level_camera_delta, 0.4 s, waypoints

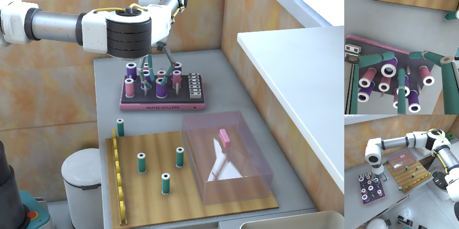R -55 737 1229, 1 100 0, -98 1 22, 37, tips 0 -25 199, 22 12 200, -22 13 199. Base. Camera 1678, 0 58 82, 100 0 0

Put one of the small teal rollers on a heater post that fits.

R394534362500526501501t500500500i500500500m500500500
